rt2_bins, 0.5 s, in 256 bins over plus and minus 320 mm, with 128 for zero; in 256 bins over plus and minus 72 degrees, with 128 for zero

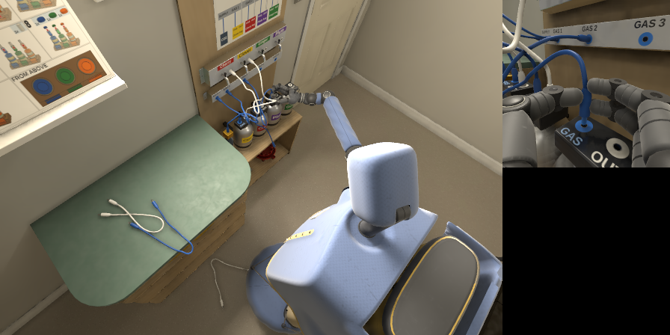R 856 -602 817, 75 66 6, 66 -75 1, 6, tips 0 -15 157, 15 10 161, -15 15 160. Base. Camera 151 317 1950, 32 -36 -88, -69 -72 5

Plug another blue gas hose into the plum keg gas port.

0 128 128 124 128 128 128 255 128 128 128 128 128 128 128 128 128 128 128 128
